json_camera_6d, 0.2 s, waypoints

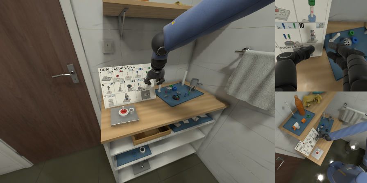R 125 -68 708, 7 34 94, 98 -20 0, 36, tips 0 -30 176, 15 29 178, -15 29 178. Base. Head 16 31. Camera 461, 0 -86 -51
{"arm": {"position": [0.125, -0.068, 0.708], "rotation": [-0.192, -0.917, 0.351, 0.979, -0.203, 0.004], "gripper": 0.036, "thumb": [0.000, -0.030, 0.176], "index": [0.015, 0.029, 0.178], "middle": [-0.015, 0.029, 0.178]}, "base": [0.000, 0.000, 0.000], "head": [0.275, 0.535]}

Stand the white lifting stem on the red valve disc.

{"arm": {"position": [0.147, -0.078, 0.722], "rotation": [-0.344, -0.894, 0.287, 0.939, -0.335, 0.081], "gripper": 0.036, "thumb": [0.000, -0.031, 0.177], "index": [0.015, 0.028, 0.179], "middle": [-0.015, 0.029, 0.178]}, "base": [0.000, 0.000, 0.000], "head": [0.275, 0.535]}
